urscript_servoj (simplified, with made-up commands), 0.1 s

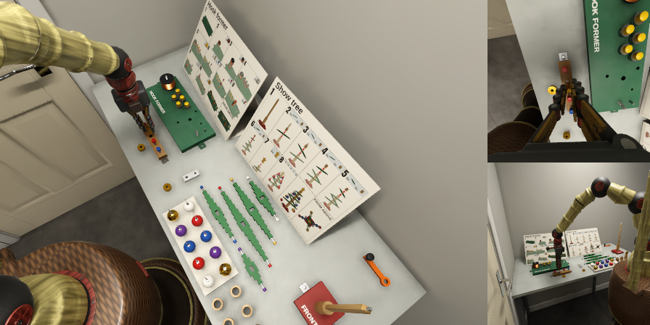R joints -38 18 38 84 0 39 145, 489 353 81, 0 0 -100, 96 -29 0, 9. Torso joints 244. Base. Camera 350 -272 877, 32 33 -89, 73 -69 1
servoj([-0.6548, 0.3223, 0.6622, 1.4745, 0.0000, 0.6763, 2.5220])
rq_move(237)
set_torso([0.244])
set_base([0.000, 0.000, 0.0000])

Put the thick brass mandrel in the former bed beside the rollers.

servoj([-0.6235, 0.3356, 0.6346, 1.4431, 0.0003, 0.7244, 2.4901])
rq_move(255)
set_base([0.000, 0.000, -0.0001])
